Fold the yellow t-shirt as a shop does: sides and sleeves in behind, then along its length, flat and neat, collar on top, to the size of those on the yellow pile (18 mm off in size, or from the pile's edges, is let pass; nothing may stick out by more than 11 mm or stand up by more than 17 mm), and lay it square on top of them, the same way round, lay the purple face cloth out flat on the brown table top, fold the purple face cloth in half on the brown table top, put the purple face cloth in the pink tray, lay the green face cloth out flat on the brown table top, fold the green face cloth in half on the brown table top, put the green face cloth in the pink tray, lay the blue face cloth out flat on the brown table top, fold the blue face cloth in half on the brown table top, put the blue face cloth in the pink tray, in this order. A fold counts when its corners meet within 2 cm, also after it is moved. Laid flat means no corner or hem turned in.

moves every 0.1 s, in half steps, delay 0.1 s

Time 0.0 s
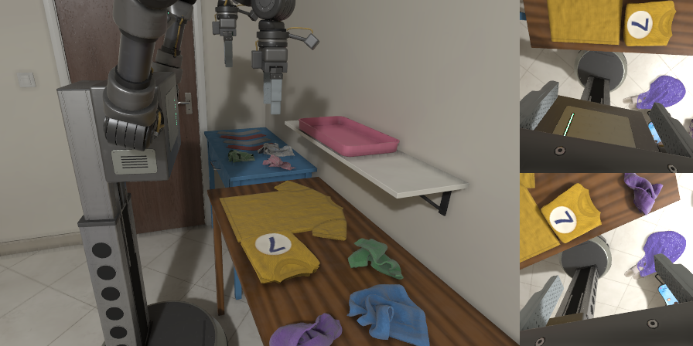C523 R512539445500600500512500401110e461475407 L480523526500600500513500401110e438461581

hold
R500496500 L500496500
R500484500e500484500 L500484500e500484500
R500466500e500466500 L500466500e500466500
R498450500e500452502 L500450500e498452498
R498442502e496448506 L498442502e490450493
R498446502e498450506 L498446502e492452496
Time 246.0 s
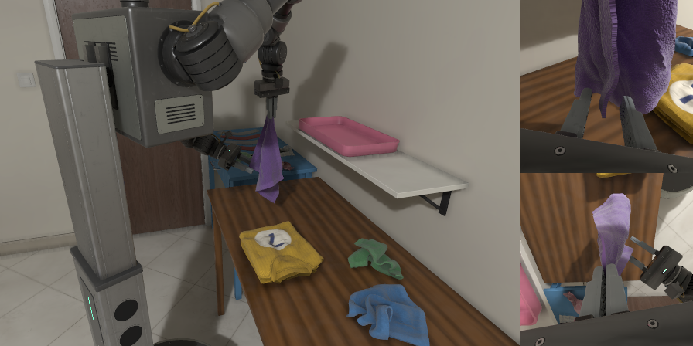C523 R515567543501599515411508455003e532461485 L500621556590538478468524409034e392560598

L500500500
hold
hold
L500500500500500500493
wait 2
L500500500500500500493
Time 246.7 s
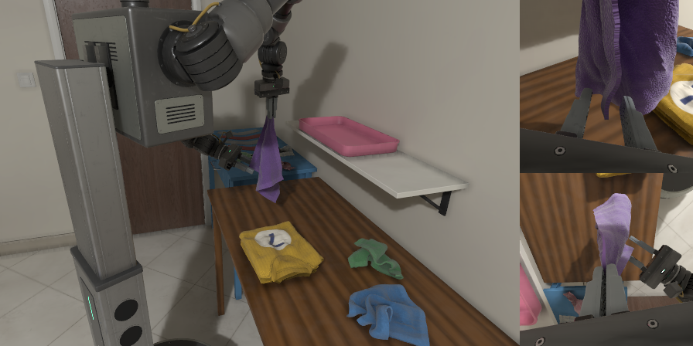C523 R515567543501599515411508455003e532461485 L500621556590538478468524409029e393560598

hold
L500500500500500500493
hold
L500500500500500500495
hold
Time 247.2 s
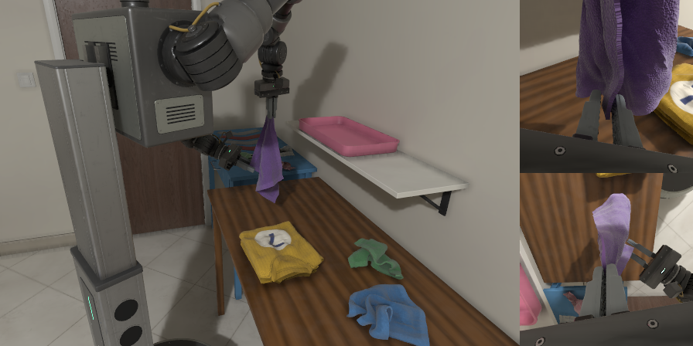C523 R515567543501599515411508456003e532461485 L500621556590538478468524409015e393560598

L498498499500500500497
hold
L500500500500500500497
hold
L501500498
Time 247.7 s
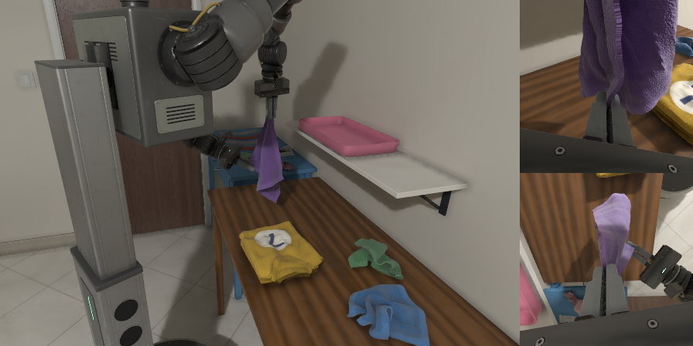C523 R515567543501599515411508455003e532461485 L500621556590538478468524409003e393560598

hold
hold
L500500500500500500504
hold
hold
hold
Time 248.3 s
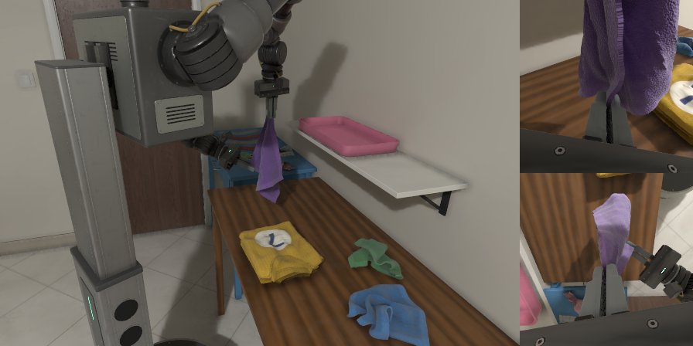C523 R515567543501599515411508455003e532461485 L500621556590538478468524409003e393560598

hold
R500502500 L498498506502502501500
R500504500503498500500 L497496513505504504500
R503508500507498501500 L498494524508506506500
R504512501510500500500 L499492530511508509500e508460522
R506518502510500500500 L497490539513510513500
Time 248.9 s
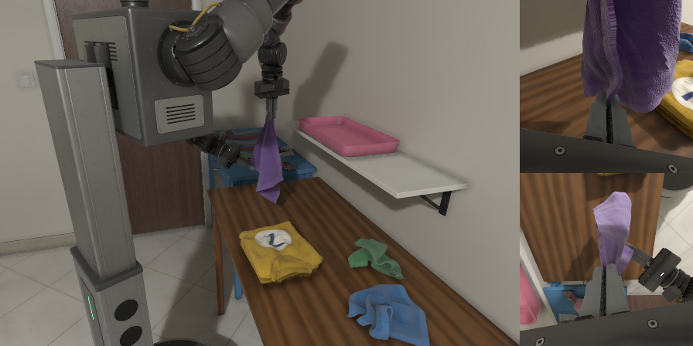C523 R515568544501599517411509455003e533461485 L500620558589541477465526410003e393557600

R506520502513500500500e528524494 L497488544516512515500
R506522502514498499500e536532491 L498486547517514517500
R506522502514498499500e536534491 L498486547517516517500
R507524503514500499500 L498484547517516517500
R506524502516500500500 L497482544519514515500
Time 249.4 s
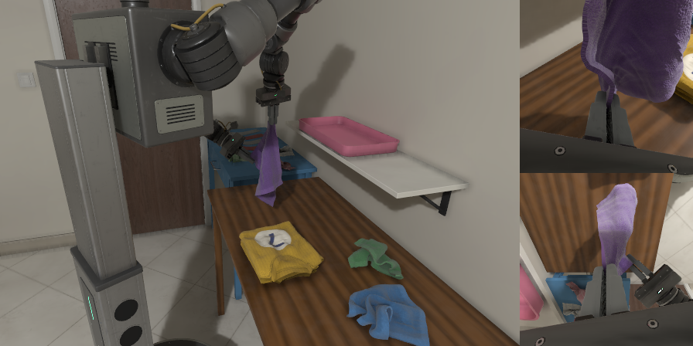C523 R516573544501596527411513456003e540467483 L500617569580554475453532418003e395544606

R506526502516500500500 L497480542519514515500
R506524502514500499500e530536491 L498480540517516517500
R506526502514500499500e533542491 L501480540517516517500
R506526502514498499500e532544490 L503478538517514517500
R507528503514498499500 L502478535517514517500
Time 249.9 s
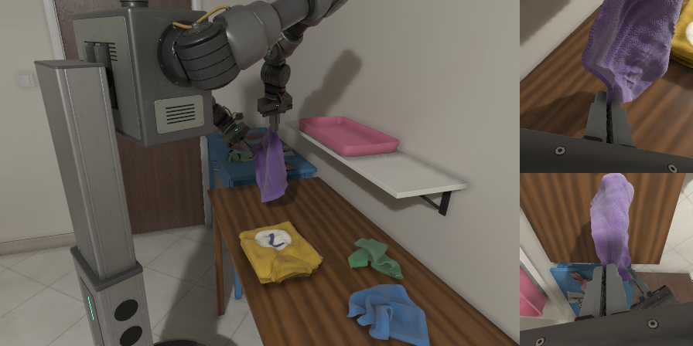C523 R518580545502592539411519458003e547475481 L499613580569568474438537430003e399531610

R506528502514500501500 L501478534517514517500
R506530502516500500500 L501474534517516517500
R506530502514500499500e529548487 L502474532517514517500
R506530502514500499500e535564482 L503472531519514515500
R506530502516500500500 L503474531519514515500
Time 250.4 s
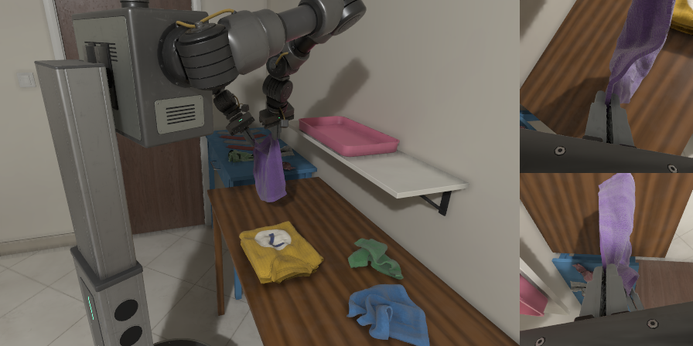C523 R519587546502587550412525460003e553486479 L499607589556580478426536444003e407519611

R507532501516500500500 L504472527517516517500
R506532502513500500500 L504472524517514517500
R503526503511500499500 L504474521514512514500
R503522503511498499500e519548480 L502478517513510513500
R502518501e518546478 L501482514511508509500e528468491
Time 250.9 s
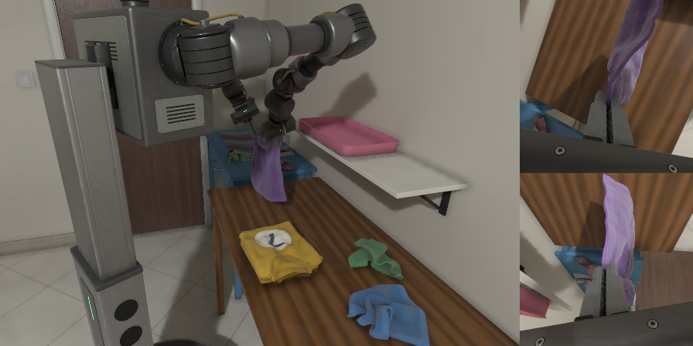C523 R521595547502581559412529463003e560499475 L500600595543589484415533459003e415509609

R503512500506500499500e514536483 L501488508508506506500
R503506500e508522491 L502492504
hold
hold
hold
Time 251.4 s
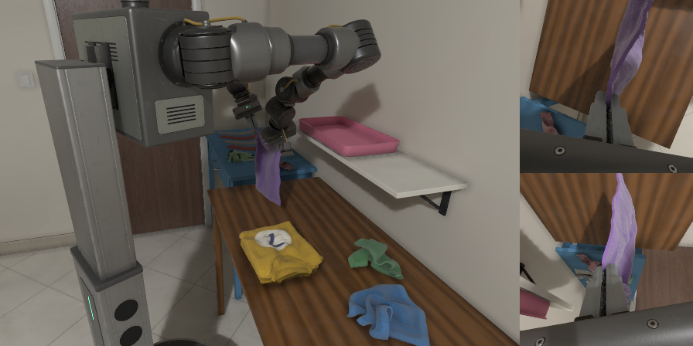C523 R522598547502578563412531464003e563507471 L501597597538592488412531464003e419504608

hold
hold
hold
hold
hold
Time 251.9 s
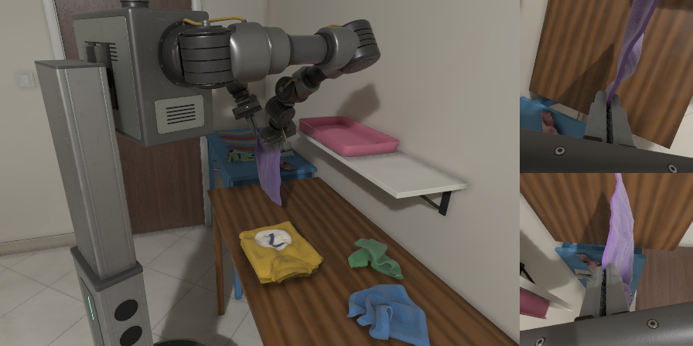C523 R521598547502578563412531464003e563507471 L501597598538592488412531464003e419504608

hold
hold
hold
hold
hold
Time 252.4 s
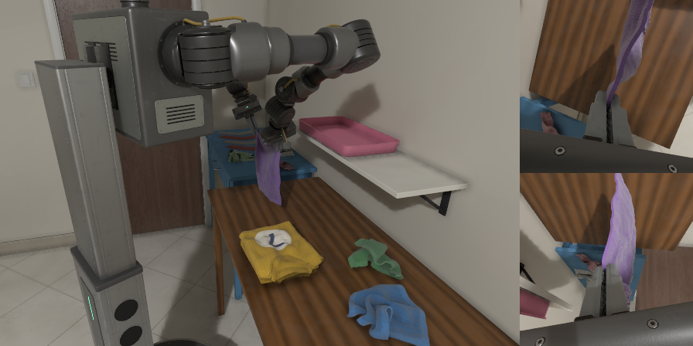C523 R521598547502578562412531464003e563507471 L501597598538592488412531464003e419504608

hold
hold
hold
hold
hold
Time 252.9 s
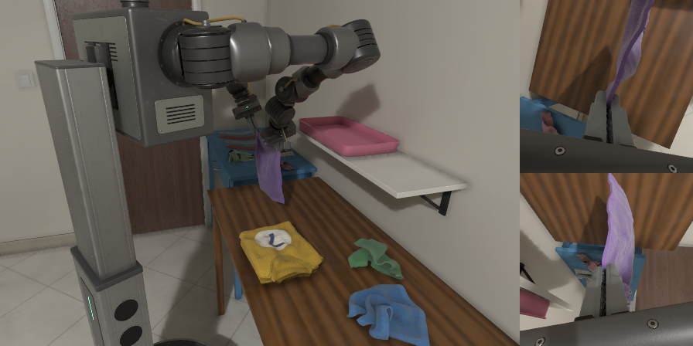C523 R521598547502578562412531464003e563507471 L501597598538592488412531464003e419504608

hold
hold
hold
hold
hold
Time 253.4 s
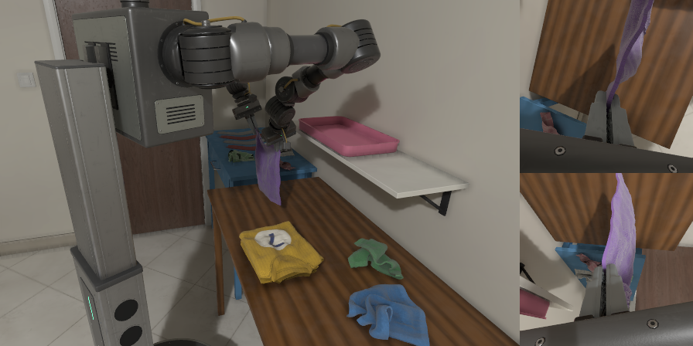C523 R521598547502578562412531464003e563507471 L501597598538592488412531464003e419504608

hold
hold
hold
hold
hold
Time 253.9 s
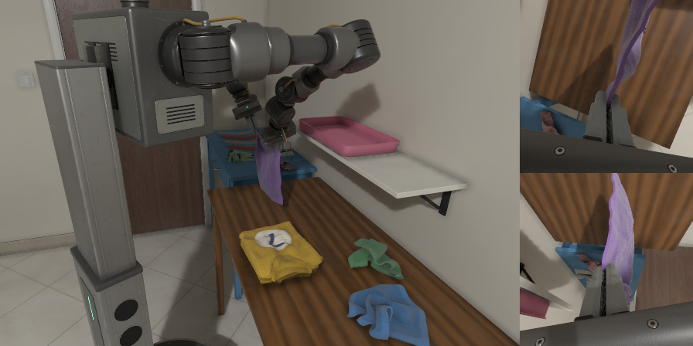C523 R521598547502578562412531464003e563507471 L501597598538592488412531464003e419504608

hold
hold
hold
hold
R503500500 L503502500
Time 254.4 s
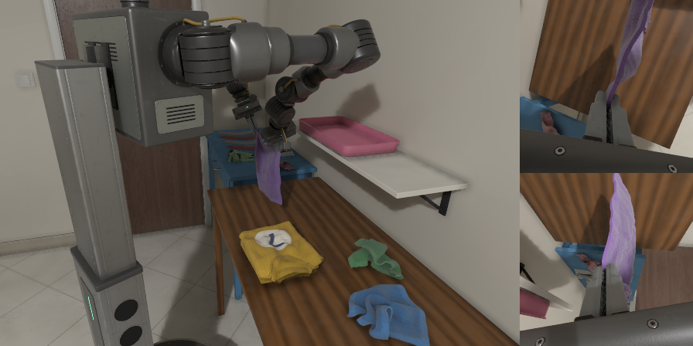C523 R521598547502578562412531464003e563507471 L501597598538592488412531464003e419504608

R507502501501500498500 L507504503
R515506504 L513506506501502498500
R519508505503500497500 L519508508501502496500
R524512509502500494500 L522510510502500494500
R526514509502500494500 L526514513502500494500
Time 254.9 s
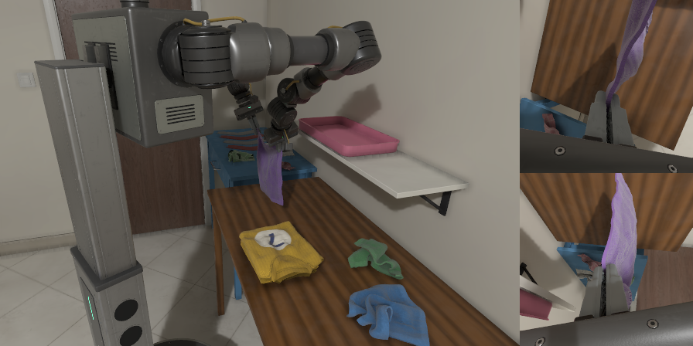C523 R524598548503578563412532464003e563508470 L503599599539591488412532465003e421505608

R531518510503500493500 L527520514503500493500
R534522509503502493500 L530524514503500493500
R534528509505502491500 L533528514505500491500
R532532511505500491500e502538491 L534530515505502491500
R532536511503500490500e504552485 L531536515503500490500
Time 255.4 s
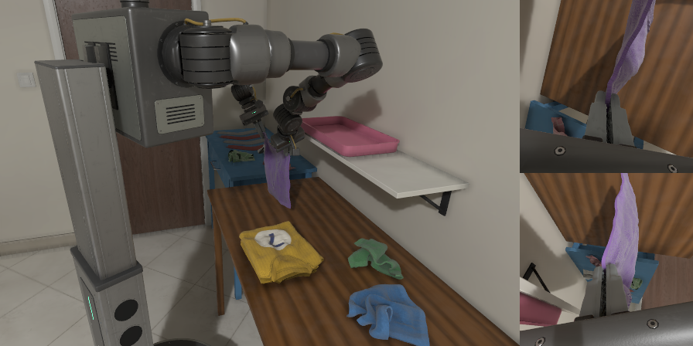C523 R531604550508576565414538465003e564513468 L510604602544589490414538465003e425511606

R532538511503500490500e503550487 L531538515503500490500
R529544508505500491500e499546492 L526544513505500491500
R522544508505500491500 L521544509505500491500
R504546501503500493500e494550495 L504546501503500493500
R488546493503500493500e493560489 L488546496503500493500
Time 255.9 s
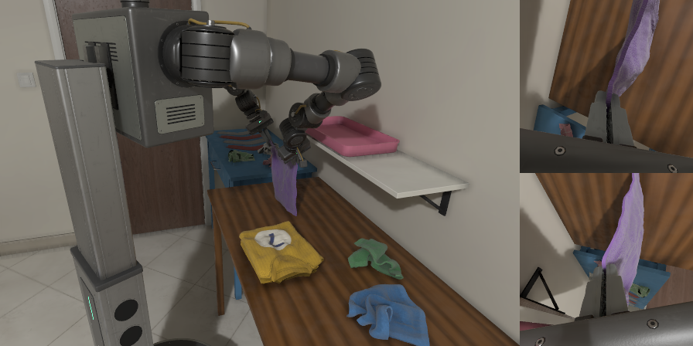C523 R539614553513573567418546467003e564524466 L517614605550586492417546467003e429520604

R473538489e491554492 L474538491502500494500
R466534485502500494500 L464534487502500494500
R459528484502500494500 L460530483502500494500
R457528483502500494500 L457528483502500494500
R457526483 L457526483
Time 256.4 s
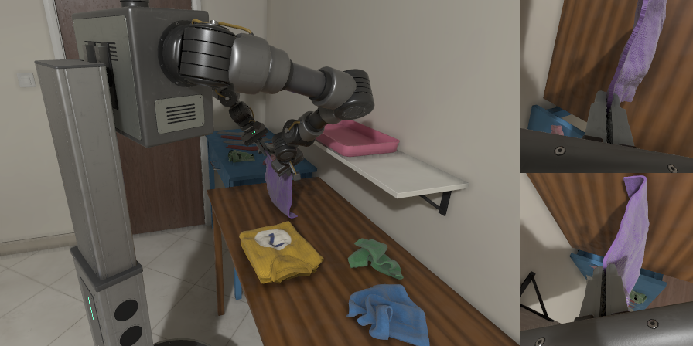C523 R533623550517571569420550467003e562536466 L511624603555584494420550468003e423527605

R457528483503500497500e486542499 L457526483501500496500
R460528483504500495500e485552490 L458528482501500496500e467516506
R460530483502500494500e481550495 L463530483502500494500e469518503
R463530485e480540502 L464532484502500494500
R463534485503500497500e479542501 L463536485502500494500
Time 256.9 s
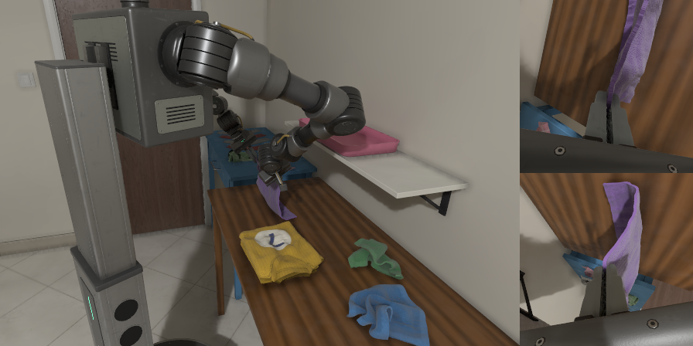C523 R522630546519569570422554468003e558546465 L501630599558581495422554468003e414532607

R464536487e478548492 L463534488503500493500
R466536485501500496500e477542497 L464534487503500493500
R467536486e473536504 L466536485503500493500
R466536485e472538503 L469536485502500491500
R467536486501500498500e473544496 L467536486e465538492
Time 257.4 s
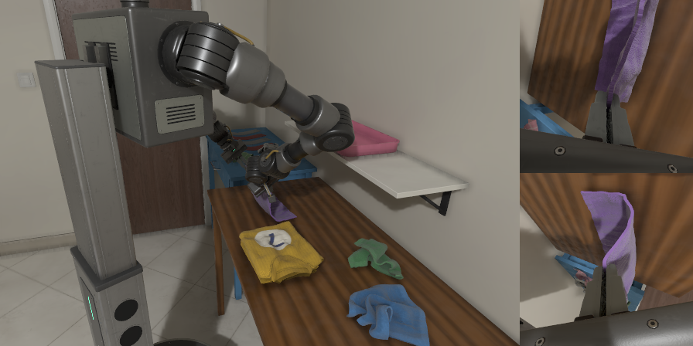C523 R514639543521568570423556469003e552557466 L492640595562578497425559470003e406539607

R467536486503500497500e470542499 L464536487502500494500e458544489
R466536485e467534509 L464536487503500493500
R464536487 L466536485503500493500
R466536488500500497500 L467536486503500493500
R467536486501500496500 L467536486503500493500
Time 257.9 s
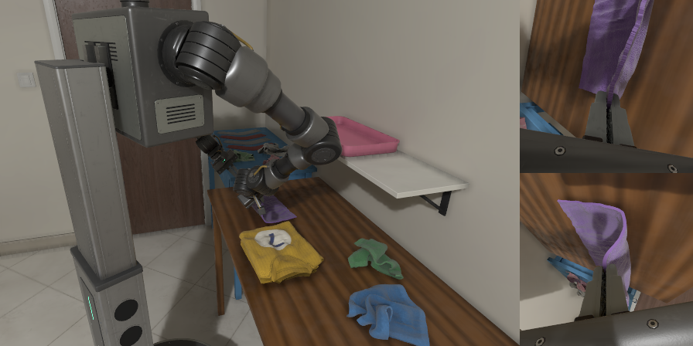C523 R505649539522567571424557469003e544566466 L484649592566575499428563471003e398548604

R466536485 L467536486503500490500
R466536485503500497500 L467536486503500490500
R467534486501500496500 L467534486504500488500
R469532488502500494500 L468532489504500488500
R472530487 L470530489504500488500
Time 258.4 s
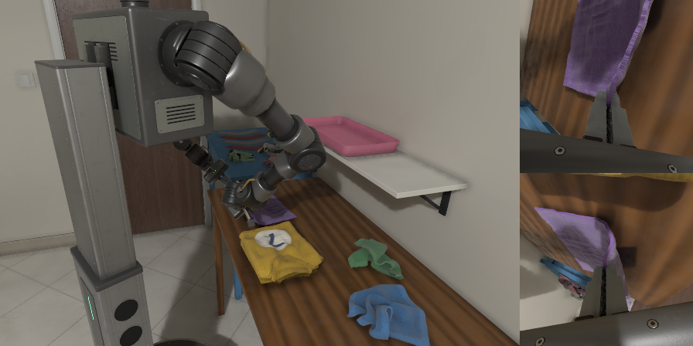C523 R497658536524566572426560470003e535573470 L476658589572570501433569473003e392557600

R473528489501500496500 L473530489506500489500
R478526490501500496500 L476526488506500489500
R478522492501500496500e467528496 L479522491503500490500
R481520492503500497500e472528487 L482518493502500491500
R484516495503500497500e474524487 L485514493502500494500
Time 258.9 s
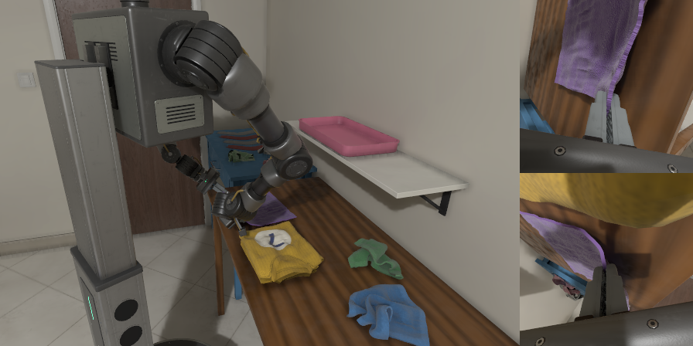C523 R490665533526564572428563470003e526579471 L469665586578563503440576476003e387566594

R489512494 L489512494504500495500
R493508497 L493510497
R497504497
hold
hold
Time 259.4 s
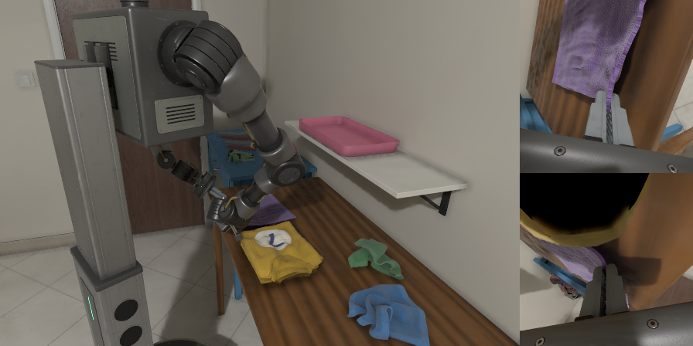C523 R488667532527563573429564471003e522582469 L466668585580560504442579477003e386569591

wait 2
R497502497 L494502498500500497500
R494506495 L490506497501500496500
R488510493501502498500 L485510496502500494500
R486512491 L484510495503500493500
R486512491 L485510493
